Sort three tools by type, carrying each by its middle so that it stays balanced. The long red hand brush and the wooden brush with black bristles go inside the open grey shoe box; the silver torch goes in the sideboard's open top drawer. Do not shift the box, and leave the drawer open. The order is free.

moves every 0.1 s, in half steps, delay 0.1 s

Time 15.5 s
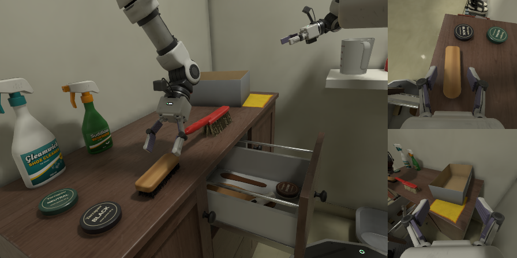C523 R599524533404529501502504600096e660439495 L473566377470567432409500541066e465456395

L494542480
L496528484502498499500
L499520485
L501510493
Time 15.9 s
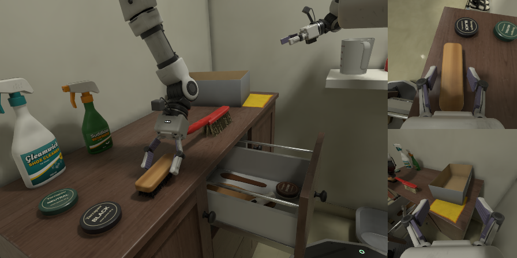C523 R599524533404529501502504600096e660439495 L471575373470567432408500540066e467463405

hold
L502498499
hold
L501498497500500500460
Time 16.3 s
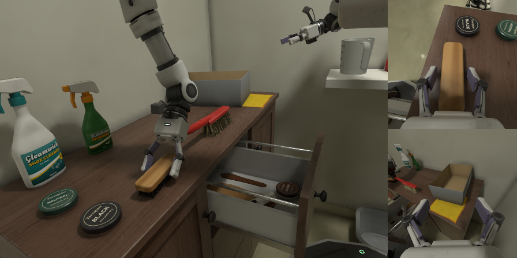C523 R599524533404529501502504600096e660439495 L471576373470567432408500540066e467464406

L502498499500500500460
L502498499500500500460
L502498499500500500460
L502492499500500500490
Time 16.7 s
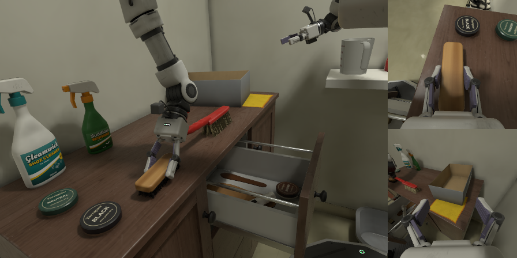C523 R599524533404529501502504600096e660439495 L471576373471567432408500540045e467464406

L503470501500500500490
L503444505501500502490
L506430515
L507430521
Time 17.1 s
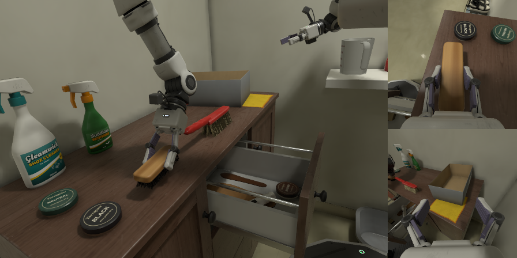C523 R599524533404529500502504600096e660439495 L471567375471568432408500540046e464458390

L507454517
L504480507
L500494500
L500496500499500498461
